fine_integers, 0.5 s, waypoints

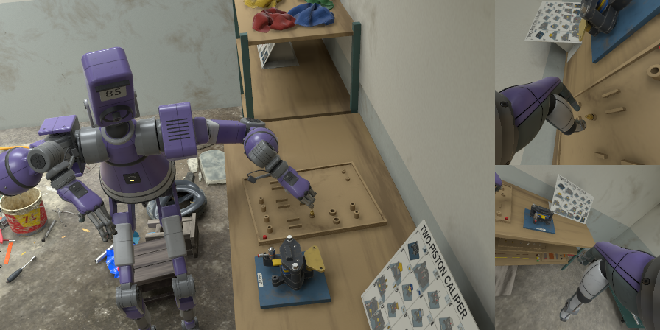R 481 -54 1089, 0 1 -100, 67 74 1, 96, tips 15 -12 123, 21 106 124, 4 106 125, -13 107 122. L 272 562 889, -19 45 -87, -89 -46 -4, 11, tips 15 -28 124, 15 -65 125, 7 -44 74, -10 -40 66. Base. Camera 1687 238 2014, -83 8 -55, 15 99 -7
48130,-5441,108920,-11341,-29273,-105,9600,1495,-1204,12306,2111,10565,12424,396,10633,12532,-1254,10668,12163,27214,56212,88922,-23798,14344,5902,1144,1491,-2805,12428,1490,-6544,12531,664,-4353,7402,-993,-3988,6568,0,0,0

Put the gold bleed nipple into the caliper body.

48225,-5493,108996,-11517,-29201,-69,9600,1492,-1201,12307,2112,10562,12425,393,10631,12533,-1256,10666,12164,26381,57068,88699,-24017,13947,6077,1191,1478,-2815,12427,1455,-6601,12524,658,-4363,7422,-991,-3998,6548,0,1,-2
